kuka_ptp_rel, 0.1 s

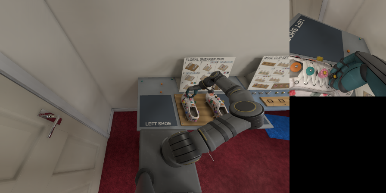R joints 73 64 59 78 -22 75 -77, 430 -193 911, -29 0 -96, 44 89 -13, 8, tips 12 28 104, 21 49 105, 6 48 104. Torso joints 576. Base. Head 0 56. Camera 10 158 1536, 56 0 -83, 0 -100 0

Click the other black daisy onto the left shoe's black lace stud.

PTP_REL {A1 -0.20, A2 -0.07, A3 0.05, A4 -0.33, A5 0.10, A6 0.24, A7 0.07}
GRIP(0.0)
